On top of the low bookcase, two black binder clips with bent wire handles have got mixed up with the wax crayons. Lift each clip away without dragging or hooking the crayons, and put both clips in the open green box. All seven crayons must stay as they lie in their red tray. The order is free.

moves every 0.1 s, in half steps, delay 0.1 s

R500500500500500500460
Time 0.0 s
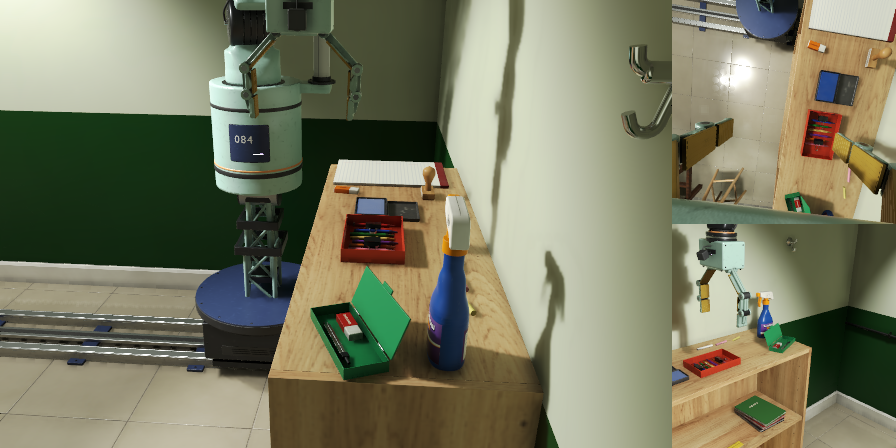C523 R486566538500600500600500494176e463404623

R513508499500500500460
R535522499500500500460
R560538496500500500460
R579552495500502500460
R586564496500502500460
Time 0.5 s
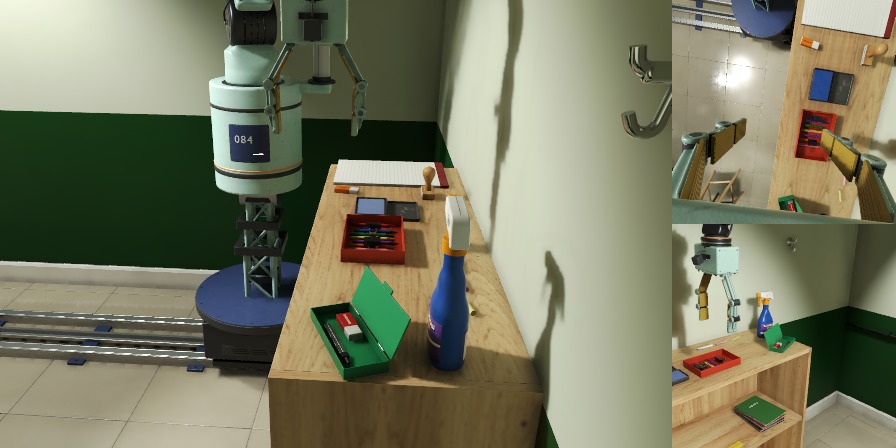C523 R497574537500600501600500494126e470409619

R586572496498500499460
R577576496498500499460
R571584496497500497460
R560590496497500497466
R546592497
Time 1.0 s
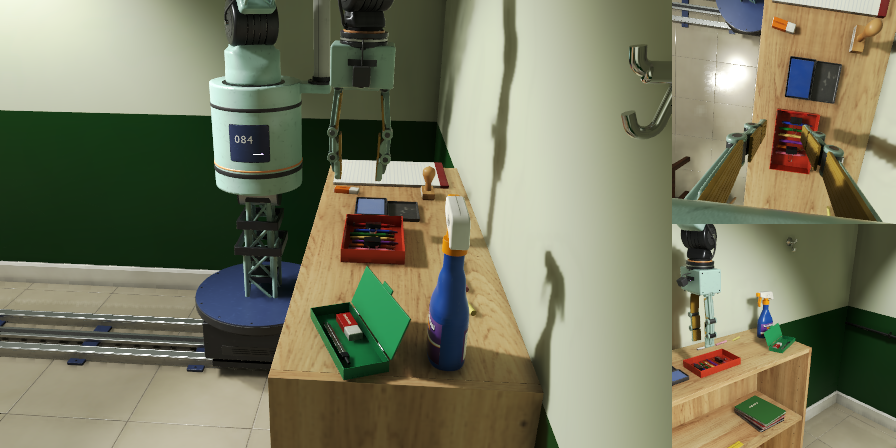C523 R517595536498600501600502493054e486424608

R534580496
R518562499
R509534499
R502514501
R500502500499500497500
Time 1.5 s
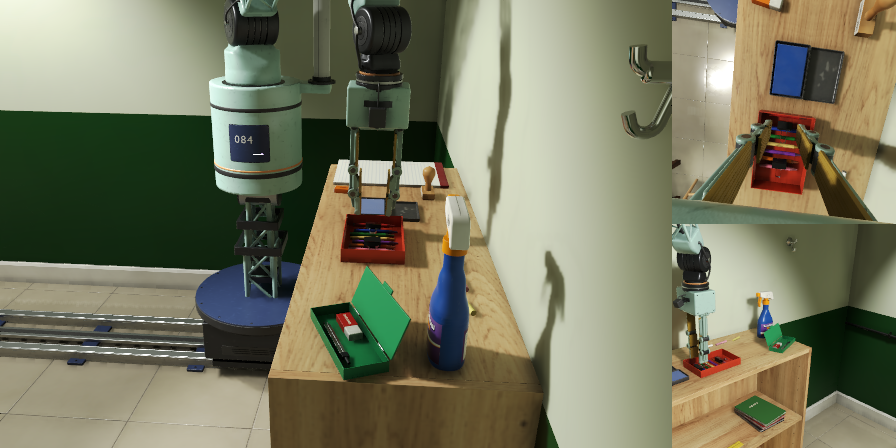C523 R523610535499600500600501493049e492433603

hold
hold
R500510500
R503524499
R503534497
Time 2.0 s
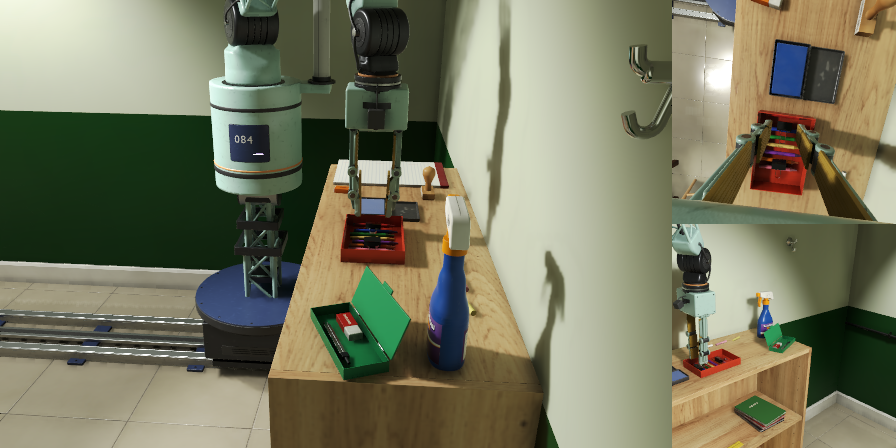C523 R523612535500600500600500493049e492435602

R503532499
R500522500
hold
hold
hold
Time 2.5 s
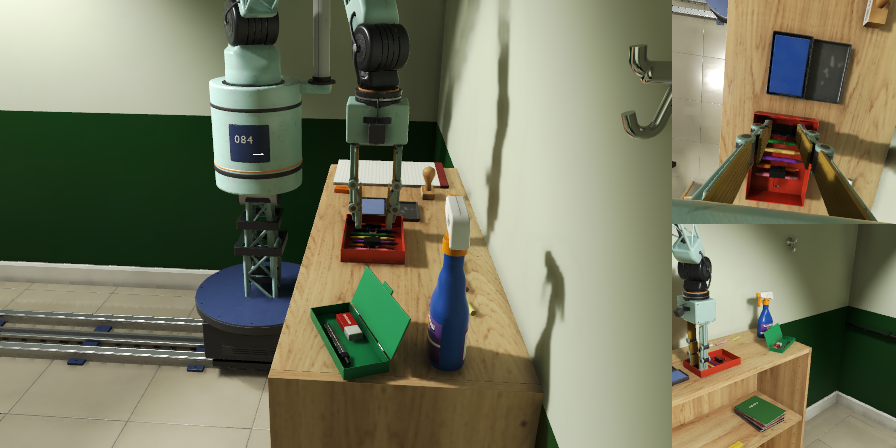C523 R523616535500600500600500493049e493438600

R500500500500500500460
R500500500500500500460
R500500500500500500460
R500500500500500500460
R500500500500500500468
hold
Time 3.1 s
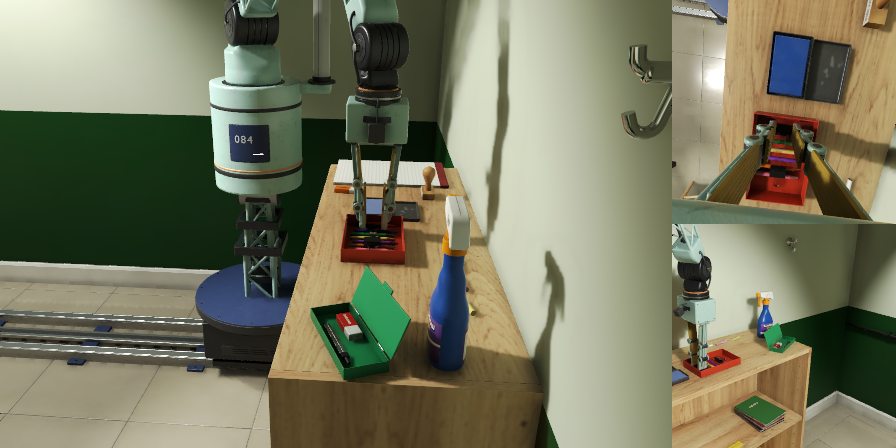C523 R523617535500600500600500493031e493438600

hold
R500492500
R500480500
R500464500
R500452500
R500440496
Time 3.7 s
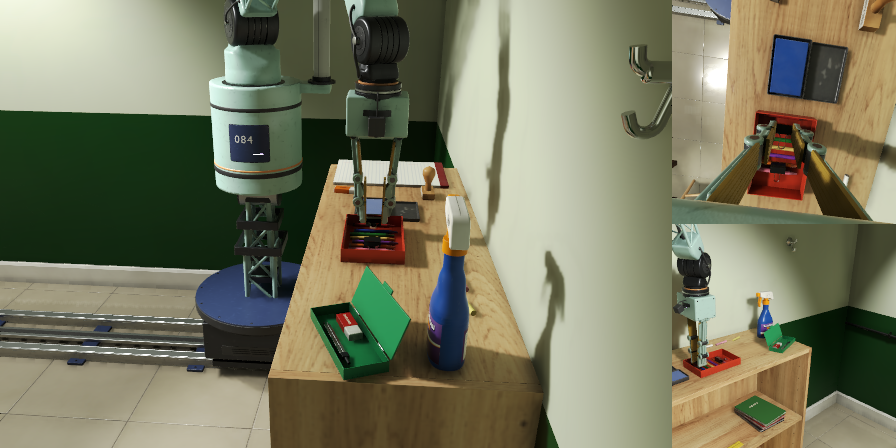C523 R523611535500600500600500493031e491433603

R500430485
R498436478
R499452476
R499476482
hold
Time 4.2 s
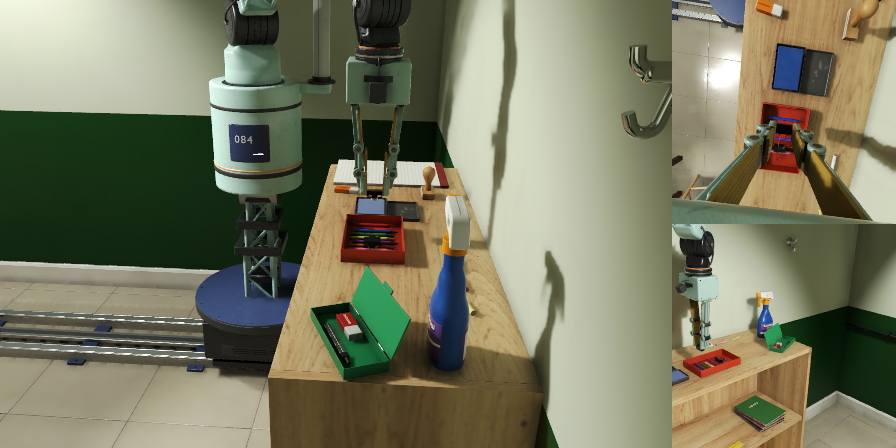C523 R523596531500600500600500493031e488427606

R499500497
hold
hold
R499500487499506497500
R498498462498512495500
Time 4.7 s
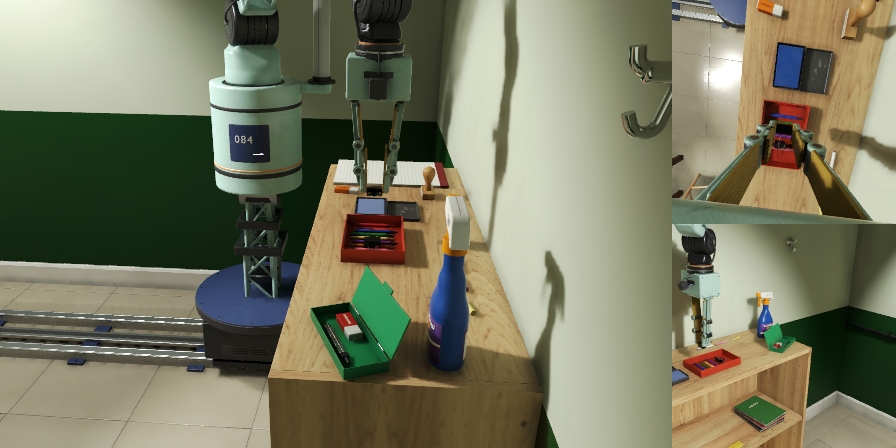C523 R523595530500600500600500493031e488428606

R493498437499520493500
R492498417497528490500
R492496406494532487500
R492494402493532486500
R493494400492532488500
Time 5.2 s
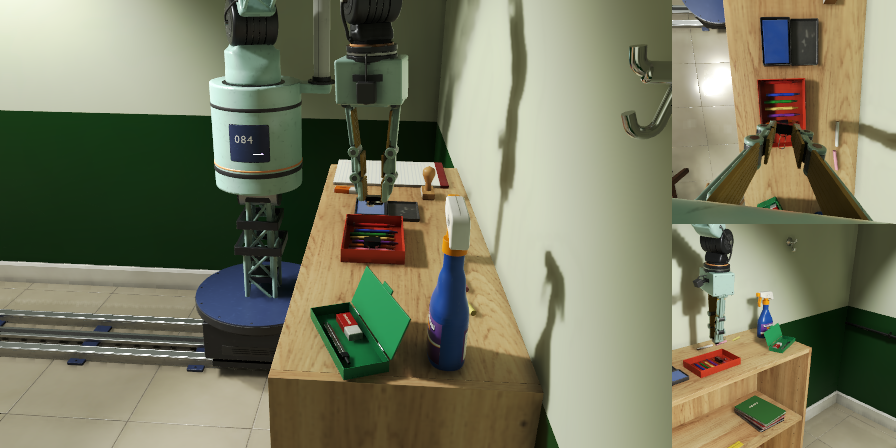C523 R521594510507600498595493470031e482436596

R492494402492532488500
R492494402490532487500
R490494401490532487500
R493494400490532487500
R493496400490534487500
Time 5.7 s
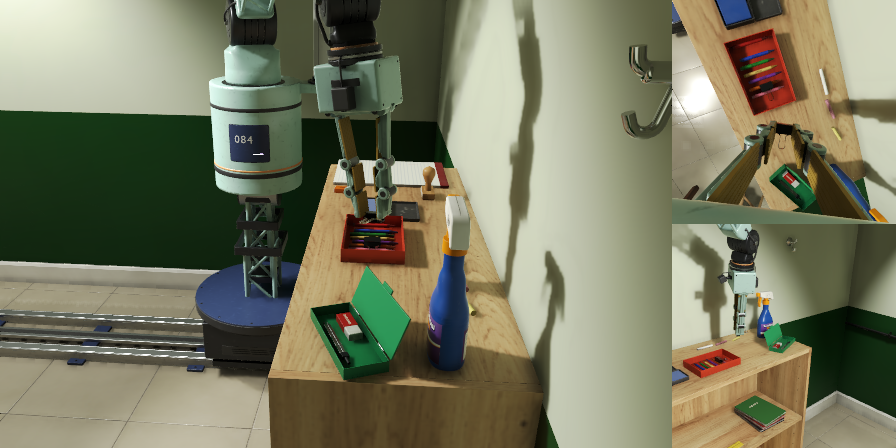C523 R519592484515599491581483444031e476448586

R493496400490534487500
R492496402490534487500
R492496402490532487500
R493494400488532487500
R493498398488534487500
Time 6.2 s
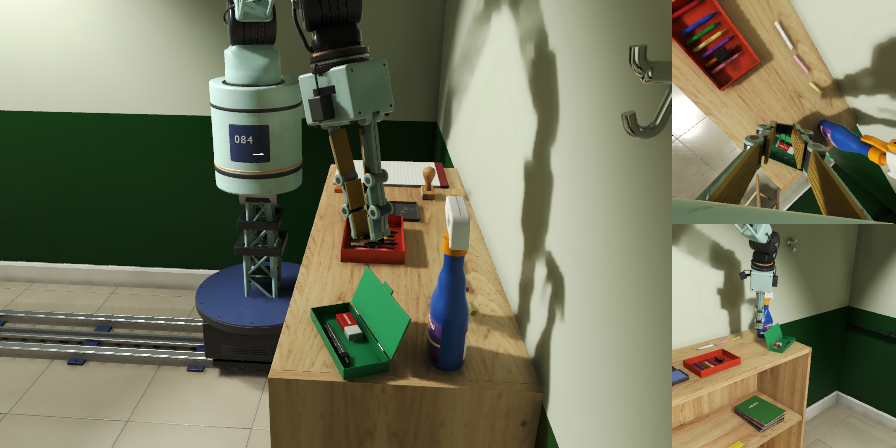C523 R516591458520596482558473423031e472463577

R493498400490534487500
R493506400490532487500
R493514400490532487500
R495536410489528489500
R497556426490518492500
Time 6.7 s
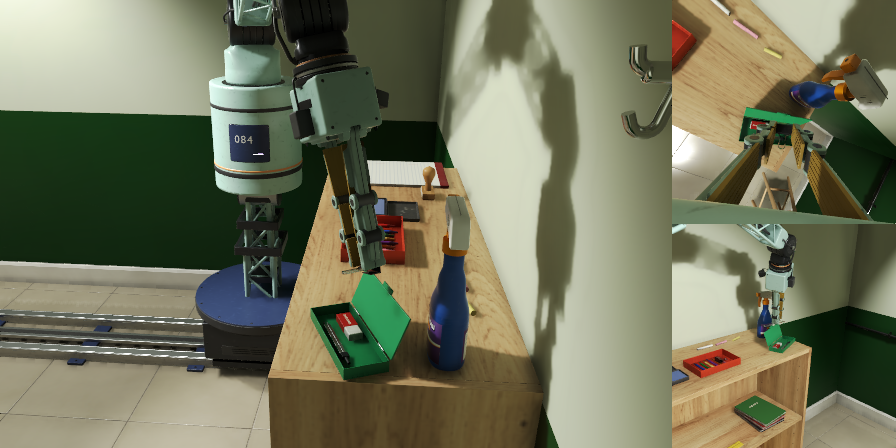C523 R513592432522593472530466411031e470488566

R498564445
R498558467
R500536485
hold
hold
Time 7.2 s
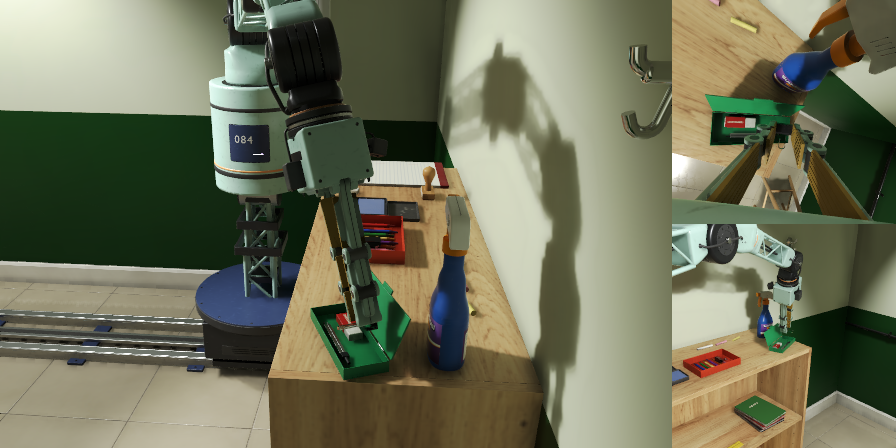C523 R513606422524592468524463411031e469503563

R502500501
R505516498498502499500
R507532494
R506536496
R503534497
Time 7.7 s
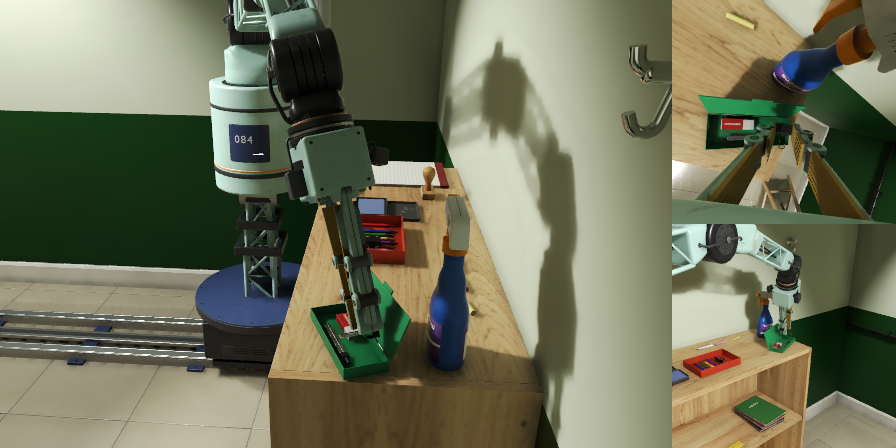C523 R514609422523591467523461411031e470506562

R502528501
R500522500498500499500
R500512500
hold
hold
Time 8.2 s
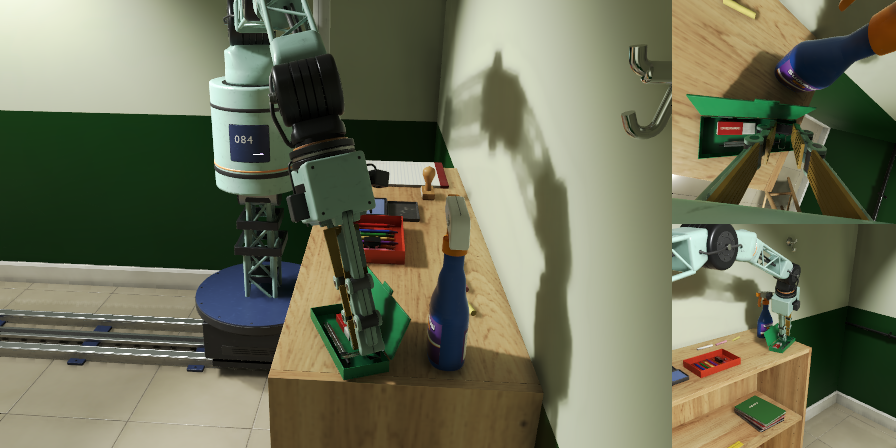C523 R514615421524591466523460411031e470508562

R500500500
R500502500500500500518
hold
hold
hold
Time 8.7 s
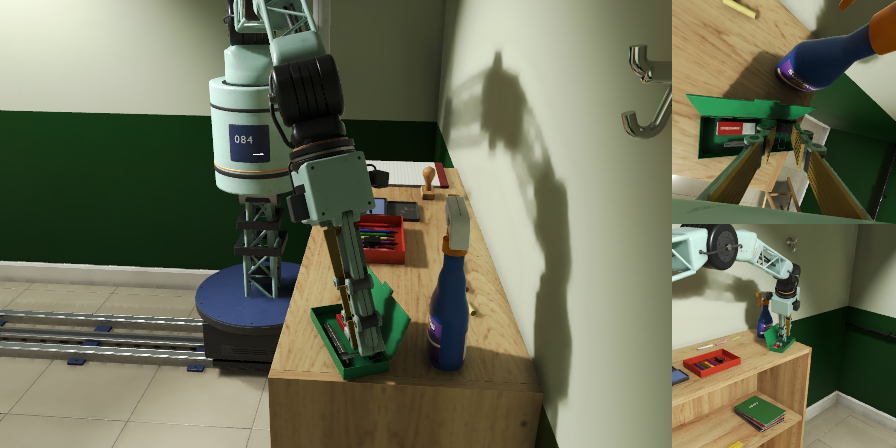C523 R514615421524591466523461411034e470508562

hold
hold
R500496500
R500478500
R500456500499498502500
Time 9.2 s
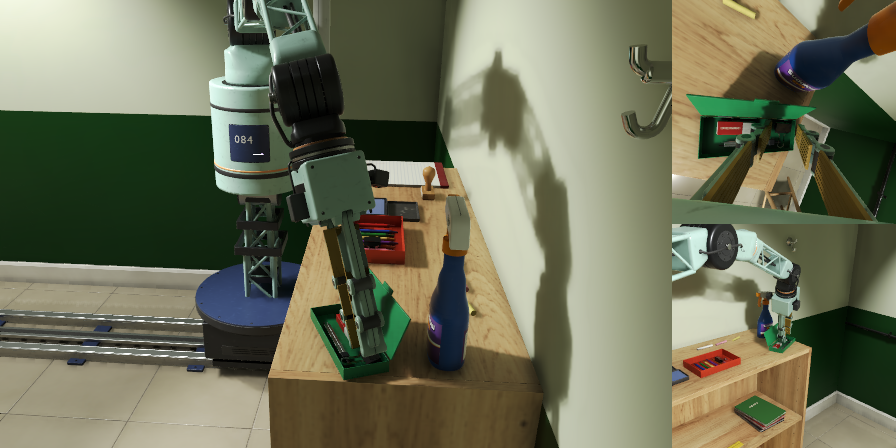C523 R514614421524591466523460411049e470506562

R500434504500492504500
R502424512504484506500
R502420522505474509500
R502428538506468511500
R504450560506466513500
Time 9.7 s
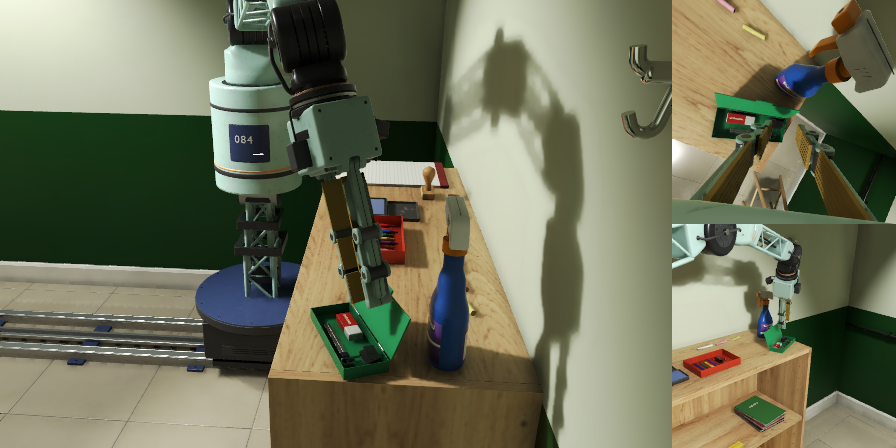C523 R514595426524593471541463416049e470496564

R505470579506466513500
R507488589508466512500
R507498589508466512500
R509506590509466514500
R508504592509466514500
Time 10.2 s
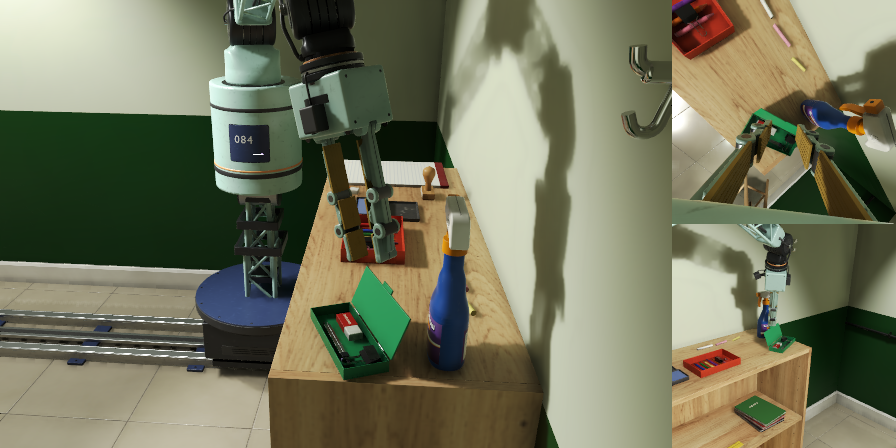C523 R516591448521596480568471432049e472471573

R507510589509466514500
R506512587509466514500
R508514587509466514500
R508516587509466514500
R506516587509468514500
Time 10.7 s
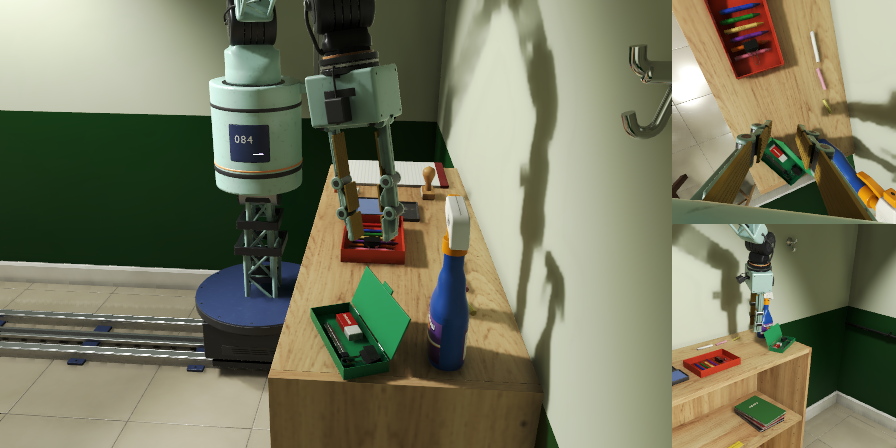C523 R518594471514598489588482456049e477456581

R508516587509466514500
R508516587509466514500
R506518587509466514500
R507522585509466514500
R507528585509468514500
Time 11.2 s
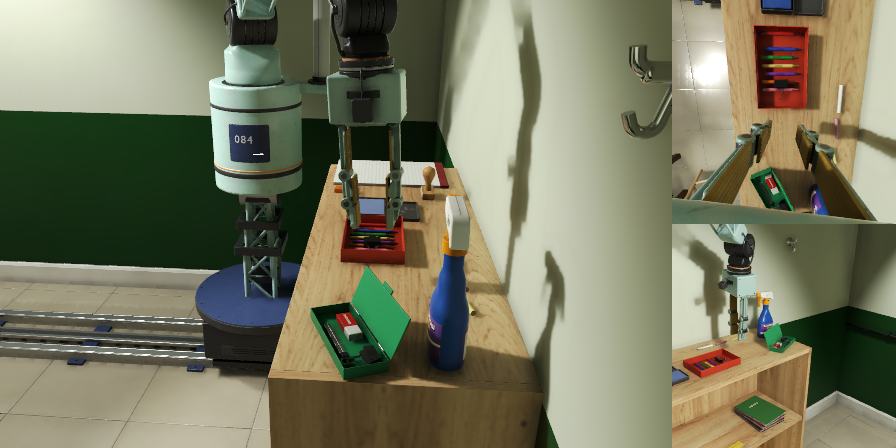C523 R520599494505600496599494485049e483447589

R507540578508478512500
R508546572506488507500
R504544555
R502536538
R501520518
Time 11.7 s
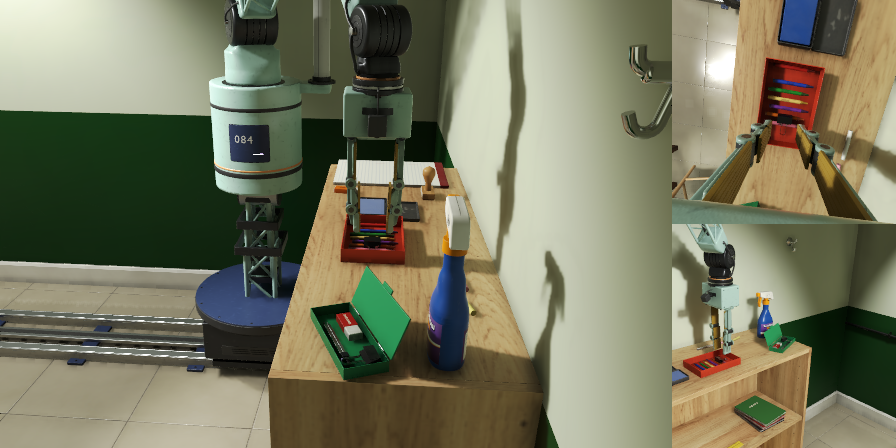C523 R521609511500600499600500496049e489445592

hold
hold
hold
R500512500
R500524500500498500500
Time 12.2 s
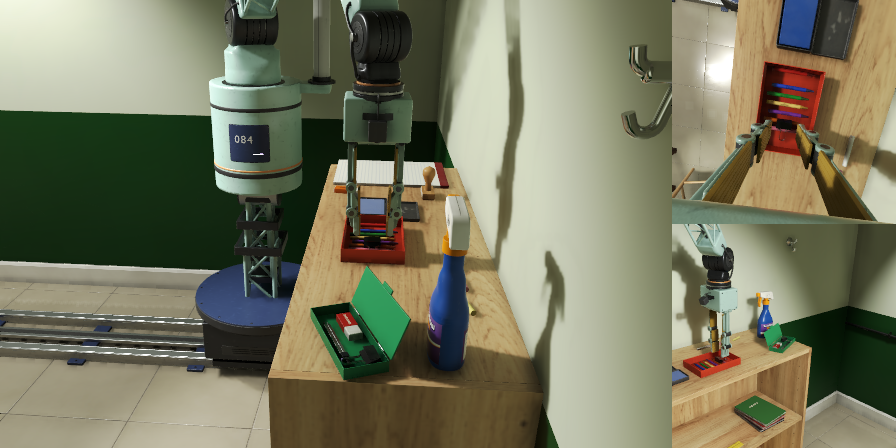C523 R522611512500600500600500496049e489446592

R500528500
R500522500
R500512500
hold
hold
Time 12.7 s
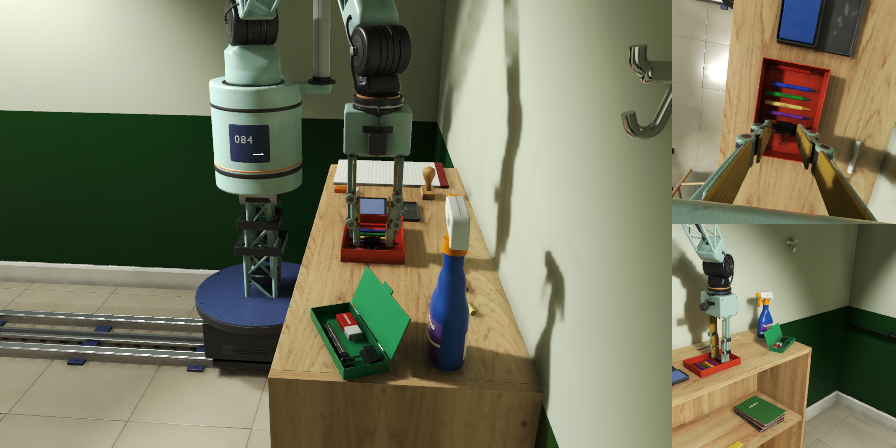C523 R522616511500600500600500497049e490449590

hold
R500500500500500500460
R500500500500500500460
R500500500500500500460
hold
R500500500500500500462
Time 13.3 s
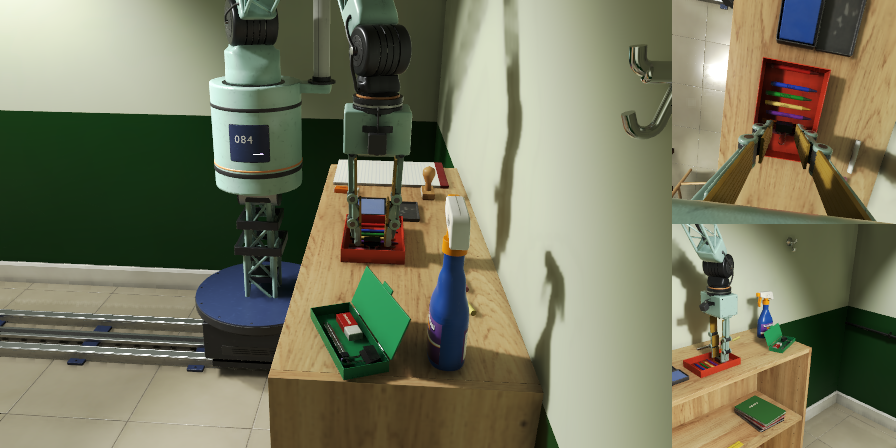C523 R522616511500600500600500497032e490449590

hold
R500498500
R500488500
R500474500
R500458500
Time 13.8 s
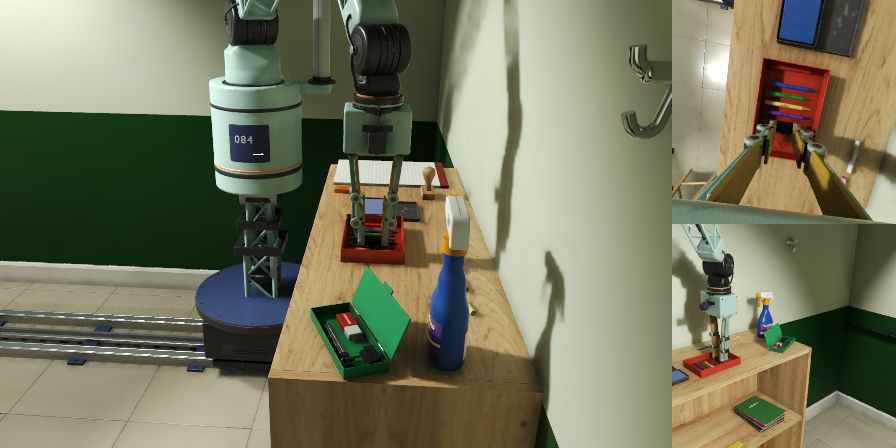C523 R522614511500600500600500497031e489447591

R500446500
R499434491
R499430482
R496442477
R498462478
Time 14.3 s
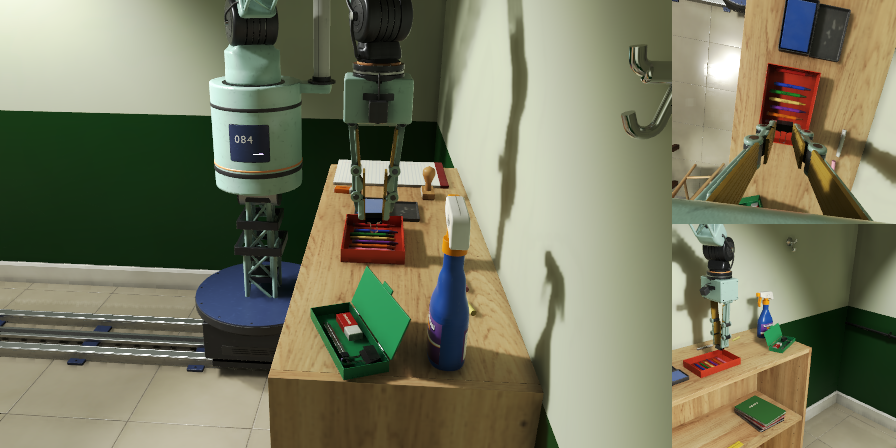C523 R521598509500600499600500497032e486440595

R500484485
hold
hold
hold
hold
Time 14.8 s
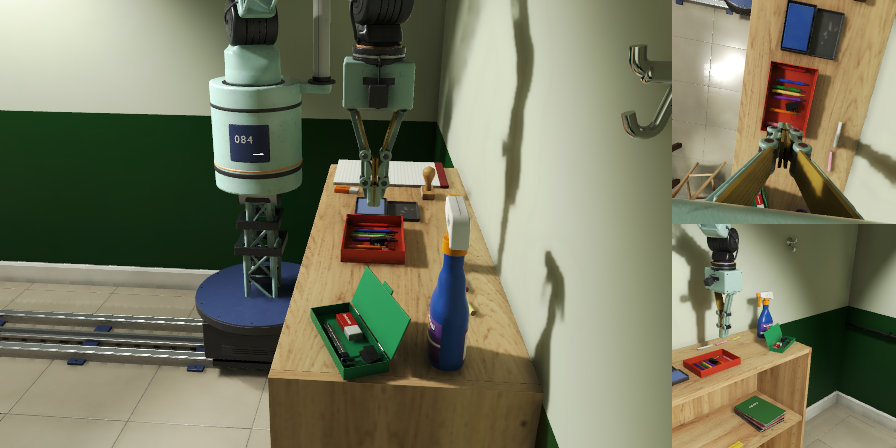C523 R521594507500600500600500497000e486440595

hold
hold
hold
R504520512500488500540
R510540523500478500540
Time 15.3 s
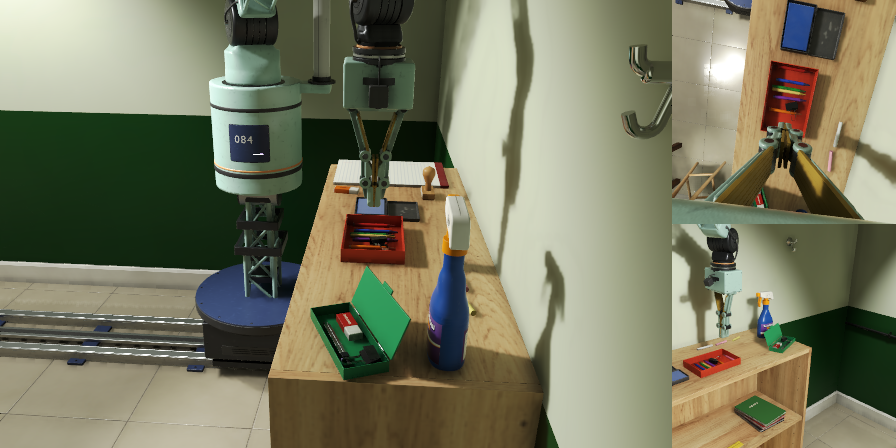C523 R521595507500600500600500498000e486440595

R515556532500470500540
R514556534500468500540
R511548530500470500533
R510538523500478500500
R507522516500488500500
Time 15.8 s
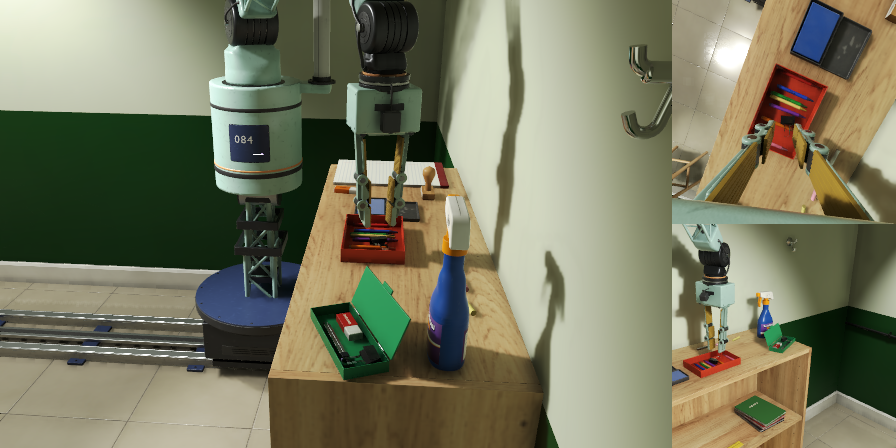C523 R524608515500600500597500525047e491444594

hold
hold
hold
R500516500
R500528500
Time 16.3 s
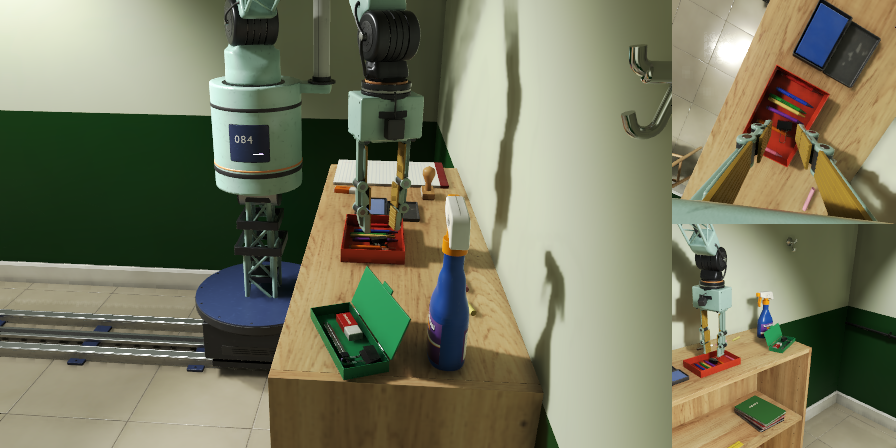C523 R525610516500600500596500528048e492445594

R500534500
R500524500
R500512500
hold
hold
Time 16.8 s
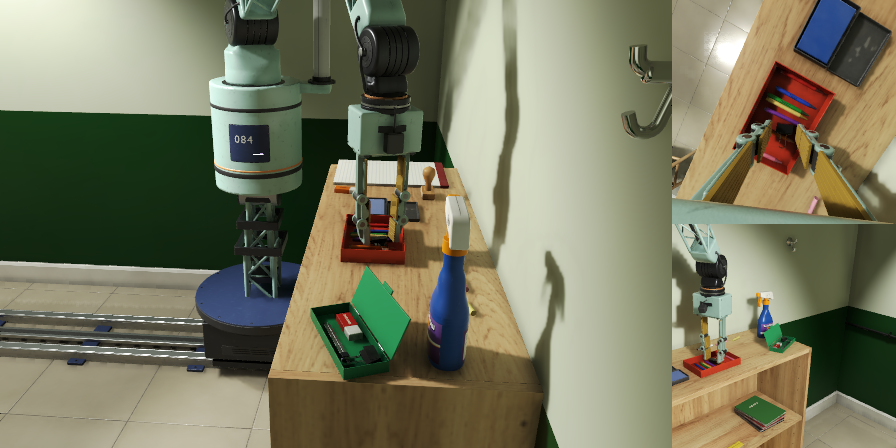C523 R525617516500600500596500528048e492448592

hold
R500502500500500500460
R500500500500500500460
R500500500500500500460
hold
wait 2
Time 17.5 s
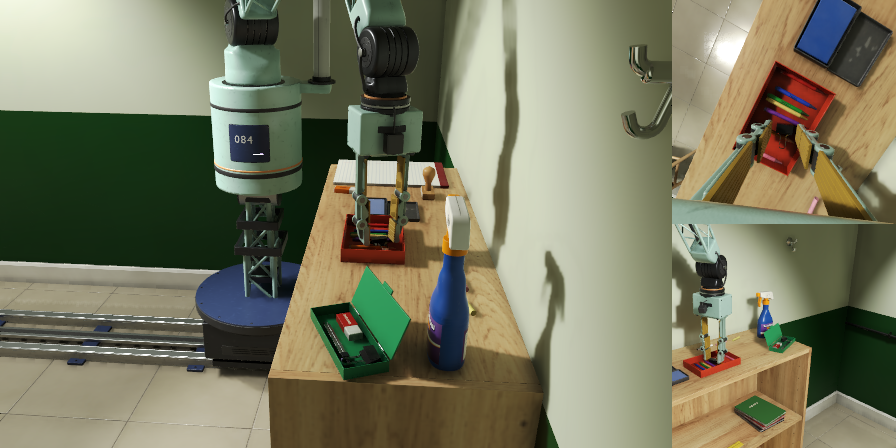C523 R525617516500600500596500528047e492448592

R500500500500500500460
R500500500500500500465
hold
hold
R500498500
R500488500
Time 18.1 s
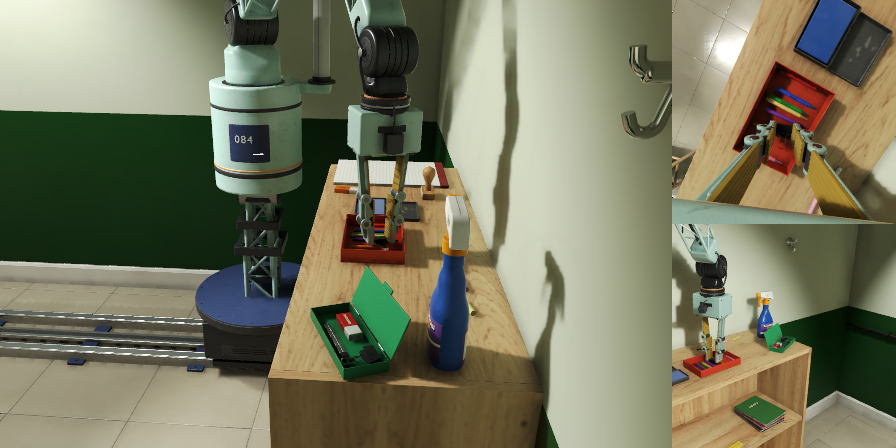C523 R525617516500600500596500528031e492448592

R500474500
R500458500
R501446498
R499434491
R497430481
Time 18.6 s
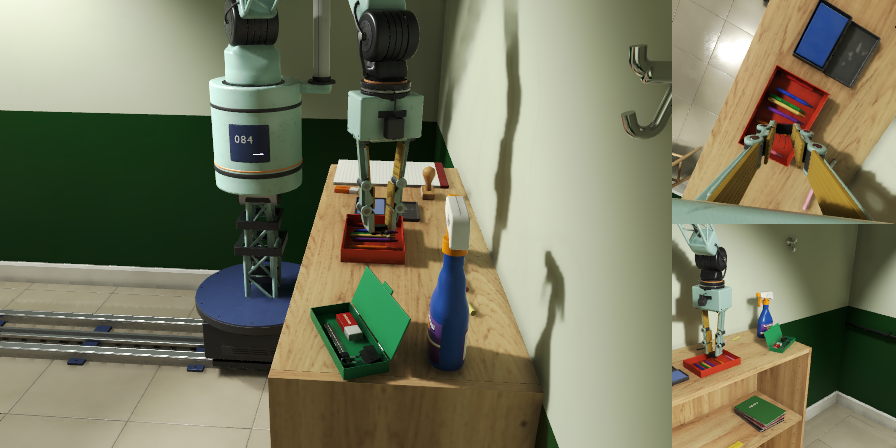C523 R525607516500600499596500528031e490441596

R496442477
R496462477
R497484486
hold
R501502498
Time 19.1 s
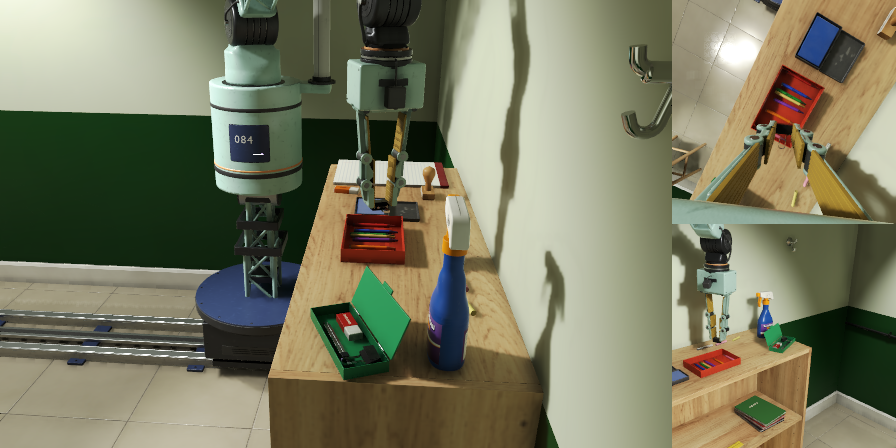C523 R524595511500600500596500528031e488438597

hold
R499498497500502500500
R496498477499512497500
R494496457498524495500
R492496441499532491500
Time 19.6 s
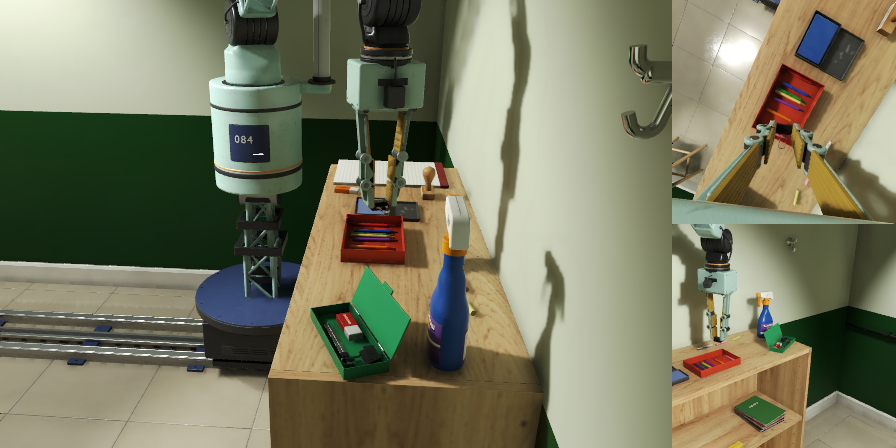C523 R524595508500600499598500522031e487440595

R491496436497536490500
R491496436495536491500
R491494436492536493500
R491494436493536491500
R493494437495536491500
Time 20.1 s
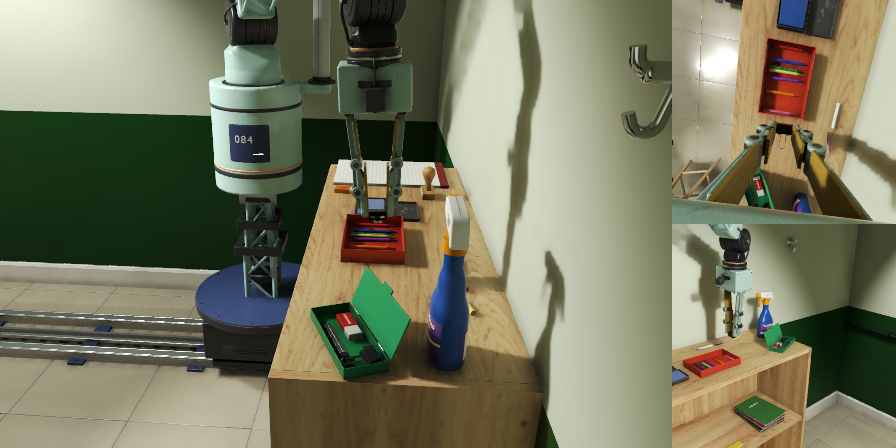C523 R522594493506600497599494492031e483446589

R491494436495536491500
R491496436494536493500
R491494436492536493500
R491494436492536493500
R491496436495536491500
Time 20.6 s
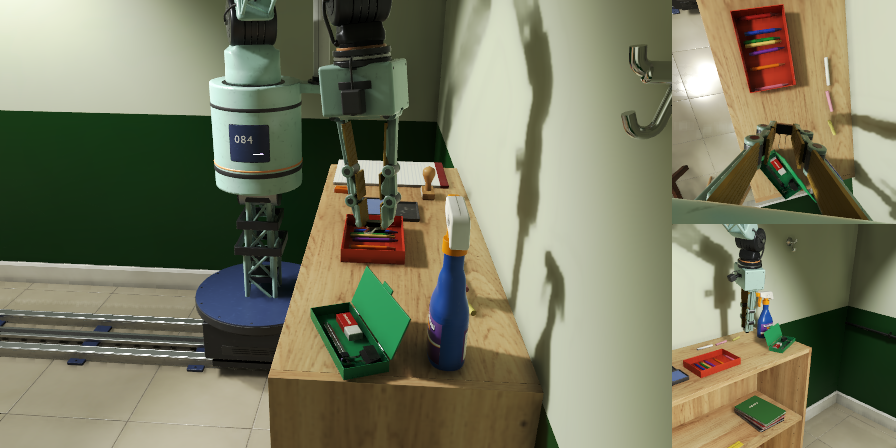C523 R519592474511599491589486456031e479456582

R491496436495536491500
R491496436493536491500
R492496434492536493500
R492496434492536493500
R492500434494536493500
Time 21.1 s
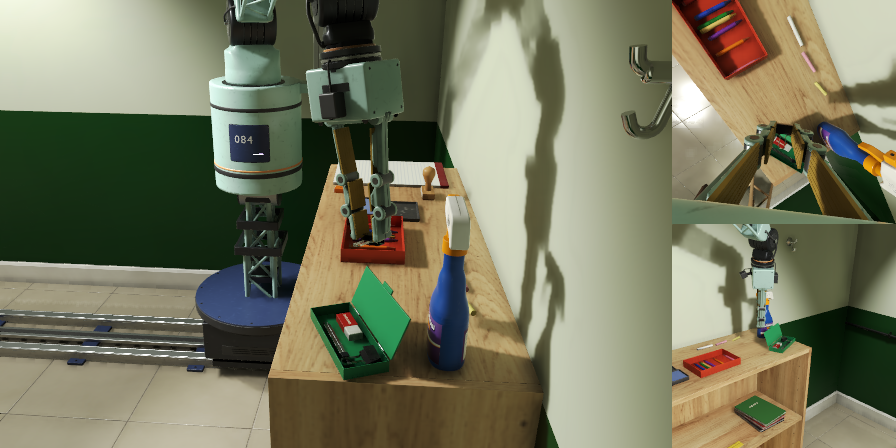C523 R516591457513598485568480430031e476467576

R489500435494536493500
R491504436492536493500
R493510437492536493500
R493516437492534493500
R492534439494526493500
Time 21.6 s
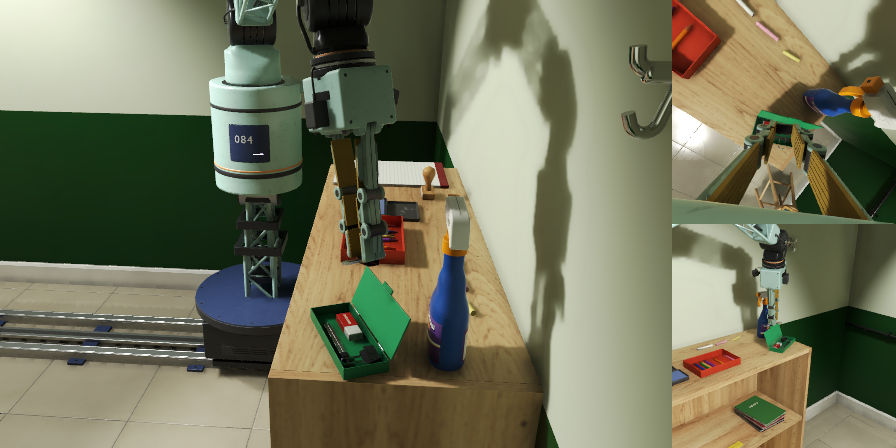C523 R514591440513597478539474412031e475482569

R494550446495518496500
R495554459
R498550473
R499528487
R500512496
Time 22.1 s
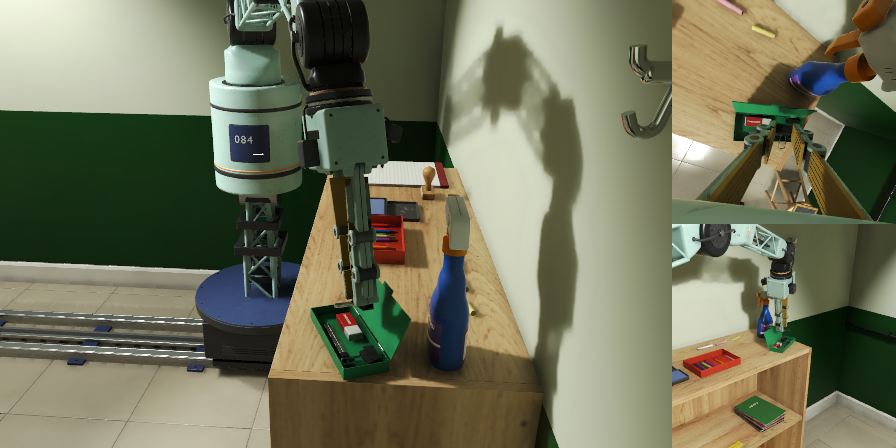C523 R512603430513596475529472408031e474502564

hold
hold
R500516500
R500530500
R500540500
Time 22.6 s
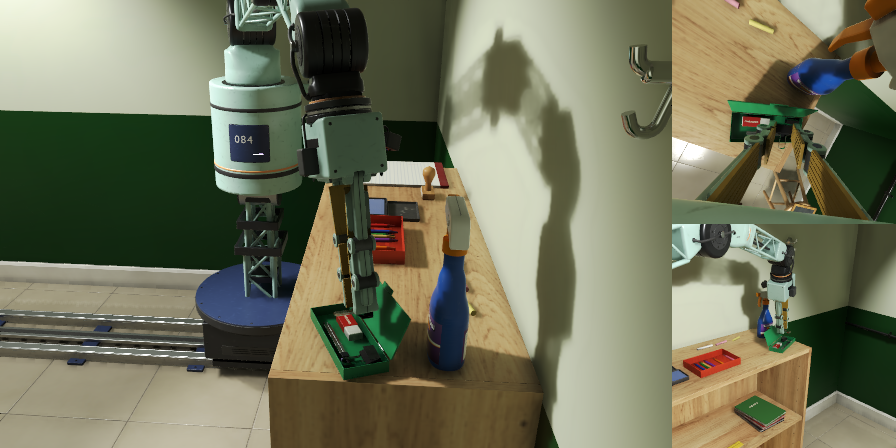C523 R512605429513596474529472409031e474503564

R500536500
R500526500
R500524500
hold
R500504500
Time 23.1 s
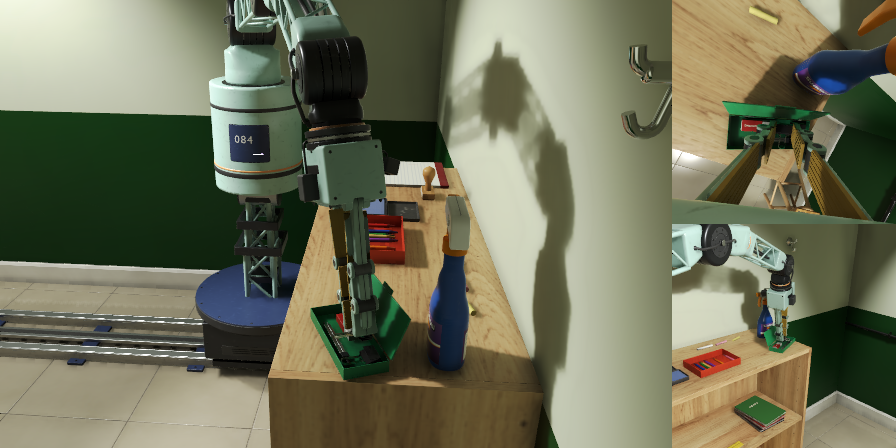C523 R512614429513596474529472409031e475506563

hold
hold
R500502500500500500510
hold
hold
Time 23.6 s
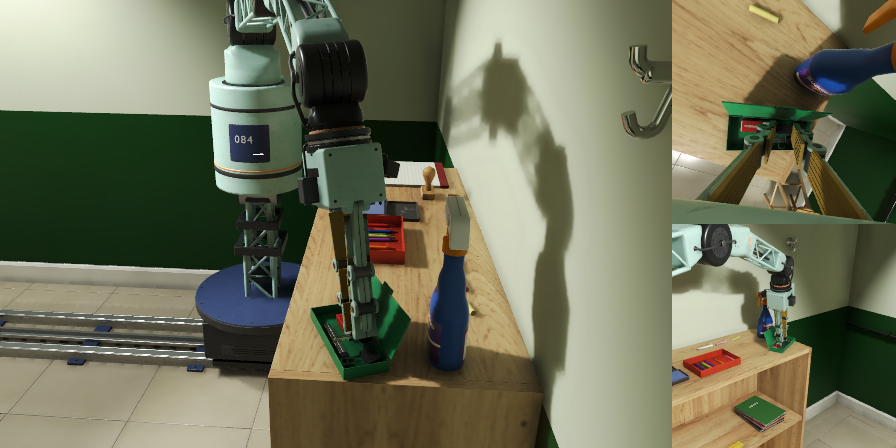C523 R512614429513596474529471409032e475506563

hold
R500496500
R500478500
R499456502
R500434504501492503500
